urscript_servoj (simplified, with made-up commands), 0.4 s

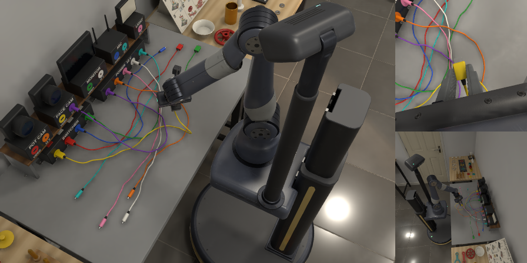R joints -20 13 122 -44 42 101, 387 11 151, 33 -37 -87, -75 -66 0, 20. Torso joints 488. Base. Camera -123 783 1320, 26 -50 -83, -88 -47 0
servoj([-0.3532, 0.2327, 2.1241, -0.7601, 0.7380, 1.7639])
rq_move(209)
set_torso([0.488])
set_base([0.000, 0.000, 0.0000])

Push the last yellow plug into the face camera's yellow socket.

servoj([-0.4967, 0.3932, 1.9438, -0.7581, 0.6725, 1.6177])
rq_move(255)
set_base([0.000, 0.000, -0.0001])
